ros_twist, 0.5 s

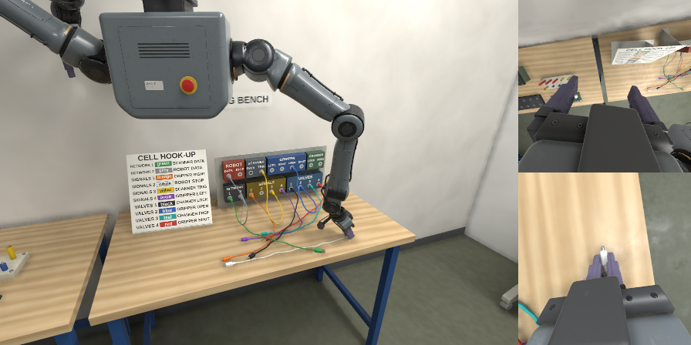R 142 -641 18, 18 -49 -85, -94 -35 0, 13. L 243 438 684, 10 -1 -99, 2 -100 2, 94. Base. Camera -850 -263 714, 93 2 -38, 2 -100 0

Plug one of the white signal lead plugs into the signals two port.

right_twist: {linear: {x: 0.006, y: 0.044, z: 0.068}, angular: {x: 0.00, y: 0.00, z: 0.26}}
right_gripper: {position: 0.000}
left_twist: {linear: {x: 0.000, y: 0.000, z: 0.000}, angular: {x: 0.00, y: 0.00, z: 0.00}}
left_gripper: {position: 0.094}
cmd_vel: {linear: {x: 0.000, y: 0.000}, angular: {z: 0.000}}
